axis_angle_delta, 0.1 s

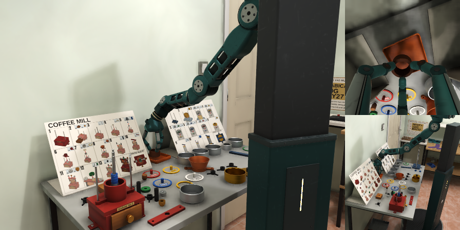R 539 269 66, 0 0 -100, -40 -91 0, 39, tips 0 -27 151, 25 14 152, -25 14 152. Base. Camera -766 576 481, 94 -29 -18, -30 -95 -2

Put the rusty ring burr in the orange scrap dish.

position: 0.1 -0.1 -1.2; rotation: 0.45 -0.89 0.00 0.1; gripper: 2.5; thumb: 0.0 1.7 -0.8; index: -2.5 -1.4 -1.4; middle: 2.6 -1.5 -1.4
base: 0.0 0.0 0.0
